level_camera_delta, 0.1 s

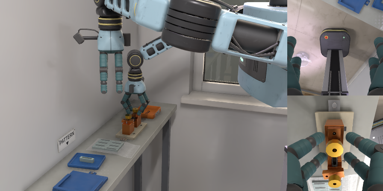R -32 537 1482, 1 100 0, 95 0 -32, 31, tips 19 -23 131, 19 24 131, -19 22 131, -19 -22 131. L -81 258 933, 0 100 0, -8 0 100, 112, tips 19 66 131, 19 -66 131, -19 -66 131, -19 66 131. Base. Camera 618, 0 30 95, 100 -1 0

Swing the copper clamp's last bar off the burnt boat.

R501509504500501500497t500502500i500497500m500498500r500502500 L500500500 B500500500
